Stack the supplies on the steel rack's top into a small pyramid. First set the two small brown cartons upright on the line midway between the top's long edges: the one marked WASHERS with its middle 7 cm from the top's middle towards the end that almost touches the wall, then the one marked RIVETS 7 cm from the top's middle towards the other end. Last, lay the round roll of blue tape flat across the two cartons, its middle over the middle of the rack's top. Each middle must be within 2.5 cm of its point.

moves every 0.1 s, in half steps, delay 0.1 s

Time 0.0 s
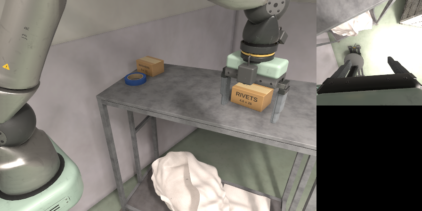C530 R551572361500600500571500429110e465485356

hold
B505500500
B518500500
B534500500
B545500501
B548500501
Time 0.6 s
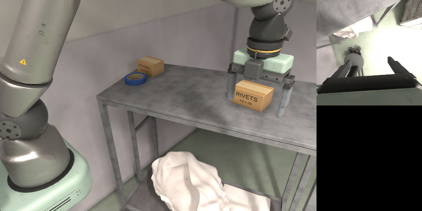C530 R560572370500600500571500429110e474485365

B543500500
B532500500
B515500500
hold
hold
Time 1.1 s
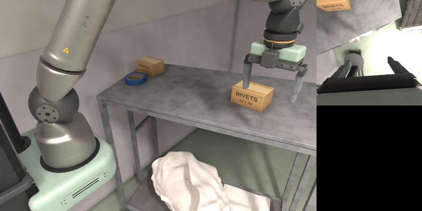C530 R570572381500600500571500429110e484485375

hold
hold
hold
hold
R491502517
R481504539500498500500
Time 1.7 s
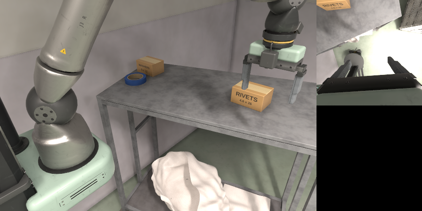C530 R569572382500600500571500429110e483485376

R467508564500494500500
R460512581502490499500
R455512591504482501500
R452512594504478501500
R452512596504474501500
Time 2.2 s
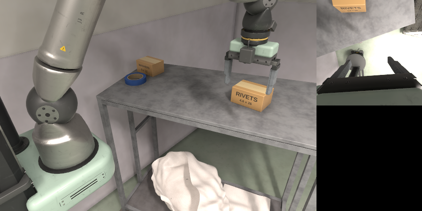C530 R558575404500600502579501439110e477482381

R452510596506470500500
R454512596506470500500
R452512596506470500500
R452510596506468500500
R452512594506470500500
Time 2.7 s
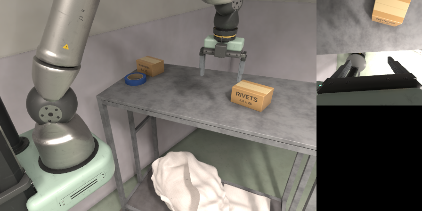C530 R546578428499600507592504462110e474481387

R452512594506470500500
R452512596506470500500
R454512596506470500500
R452512594506470500500
R452510594506470500500
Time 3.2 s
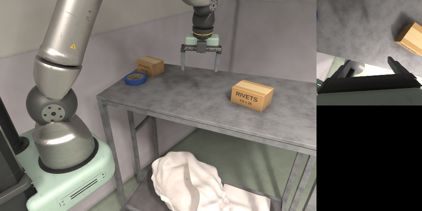C530 R533581454496599512599505490110e475483394

R452510596506470500500
R452512596506470500500
R452512596506468500500
R452512594506470500500
R452512594506470500500
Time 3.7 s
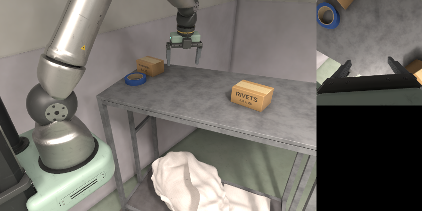C530 R520584481492599515598505520110e478489406

R452512594506470500500
R452512594506470500500
R452512594506470500500
R452512594506470500500
R452512594506470500500
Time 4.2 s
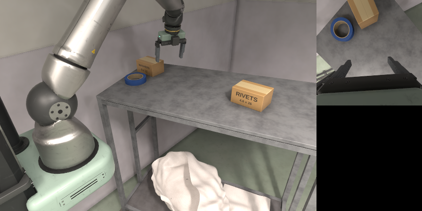C530 R507588507487598517588503547110e481500421

R452512594506470500500
R452512594506474500500
R452512594506478500500
R455512591504484499500
R459512584502488499500
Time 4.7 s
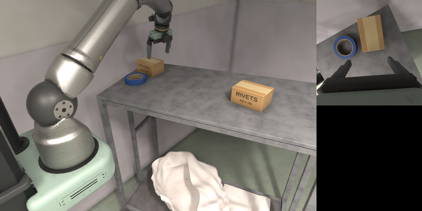C530 R494591533482597518574501568110e478517439

R467508562
R479506540502498499500
R491502519
hold
hold
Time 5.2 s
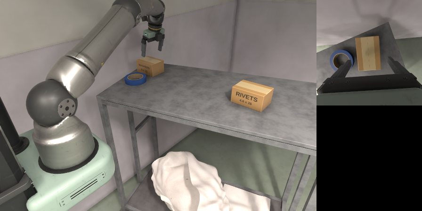C530 R487593545482597518571500571110e474527448

hold
R497516503
R494534506
R488556510
R486566510
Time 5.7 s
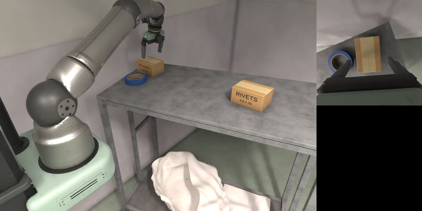C530 R486597546482597518571500571110e474530449

R486564510
R488550510
R492536507
R495526506
R499514502
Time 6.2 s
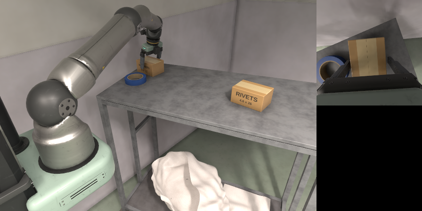C530 R483612549482597518571500571110e473536452

hold
hold
R500500500501502502460
R500500500501502502460
R502500501500500500460
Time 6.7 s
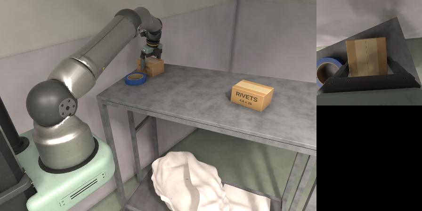C530 R483613549481596518571500570089e474536452

R500500500500500500490
R500500500500500500490
R500500500500500500490
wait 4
R500482500
R502462499
R506434494502500499500
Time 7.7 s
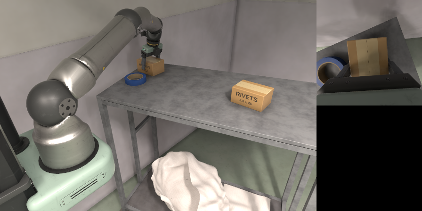C530 R483610549481597518571501570090e473535452

R518420482
R540440459500496500500
R560468438500492500500
R571488426500488500500
R571492424500488500500
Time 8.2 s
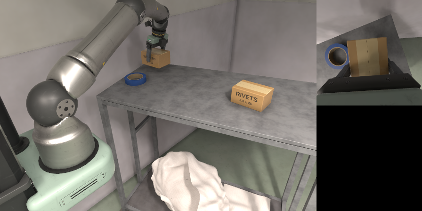C530 R495598536481597518567500574090e481522441

R569496426500488500500
R569496426500486500500
R571496426498486501500
R571496426498488501500
R571496426500488500500
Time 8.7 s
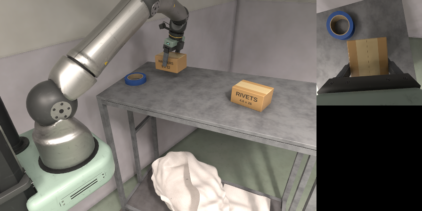C530 R515598516479597515557500582090e492516427

R569496426500488500500
R569502426500488500500
R569512426500488500500
R564524434500490500500
R553536446500492500500
